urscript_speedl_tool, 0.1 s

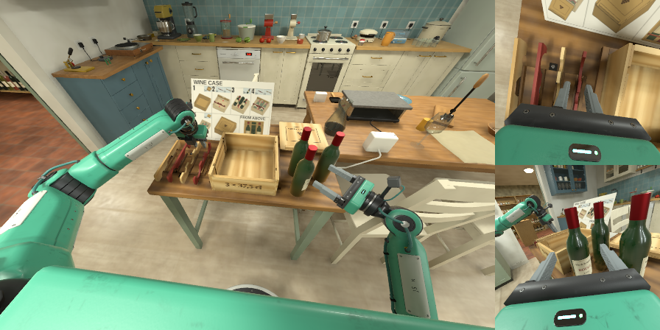R 252 409 341, -69 1 73, 73 0 69, 88. L -208 460 564, 4 93 38, 99 0 -10, 30. Base. Head 7 46. Camera 565, 0 72 69, 100 0 0

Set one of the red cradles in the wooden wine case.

speedl(in_tool([0.000, 0.000, 0.000, 0.00, 0.00, 0.00]), a=5) # right
rq_move(51) # right
speedl(in_tool([-0.101, 0.043, 0.173, 0.00, 0.00, 0.00]), a=5) # left
rq_move(196) # left
set_base([0.000, 0.000, 0.00])
set_head([0.00, 0.00])
